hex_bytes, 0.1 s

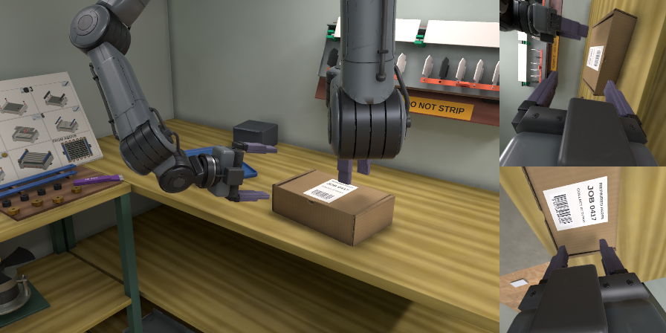R 230 377 967, 3 100 3, 72 -4 70, 62. L 33 363 935, 86 20 46, -15 98 -14, 90. Base. Camera 512, 0 35 94, 100 0 0

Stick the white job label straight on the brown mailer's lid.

6F08357AF80080080000D80080080080080080003D800800800
